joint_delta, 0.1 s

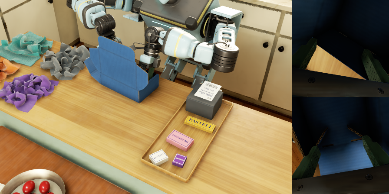R joints 140 32 -97 106 108 -81 -17, 476 -86 75, 1 14 -99, 100 1 2, 79. L joints 134 31 -90 122 75 -93 11, 486 103 72, 45 6 -89, -88 -17 -45, 84. Torso joints 336. Base. Camera 1413 816 987, -60 -46 -65, -60 80 -1

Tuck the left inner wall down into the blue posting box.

R490497483507477508508501 L496518491507492500470500 B500500500
